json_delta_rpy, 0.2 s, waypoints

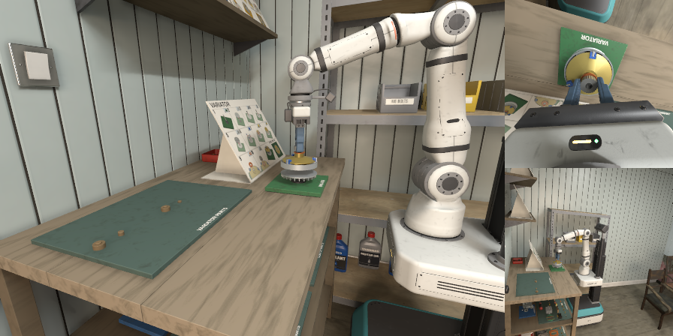R 451 92 965, -1 0 -100, -31 95 0, 31. Base. Camera 279 888 1117, 37 -89 -26, -93 -38 -2

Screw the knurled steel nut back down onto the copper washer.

{"arm": {"position": {"x": 0.1, "y": 0.0, "z": 0.0}, "rotation": {"roll": 0.0, "pitch": 0.0, "yaw": -30.0}, "grip": 0.20}, "base": {"forward": -0.2, "left": 0.0, "turn_left": 0.0}}
